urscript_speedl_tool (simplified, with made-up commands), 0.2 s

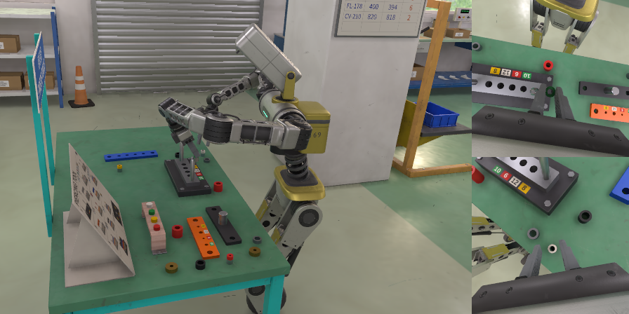R -103 794 1961, -19 86 -47, -93 -1 36, 36. L -111 687 1591, 48 87 13, 26 0 -96, 18. Base. Camera 861, 2 40 92, 100 -6 0

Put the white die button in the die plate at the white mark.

right: speedl(in_tool([0.000, 0.000, 0.000, 0.00, 0.00, 0.00]), a=5)
right: rq_move(173)
left: speedl(in_tool([-0.009, -0.211, -0.047, -0.40, -0.02, 0.73]), a=5)
left: rq_move(255)
set_base([0.000, 0.000, 0.00])
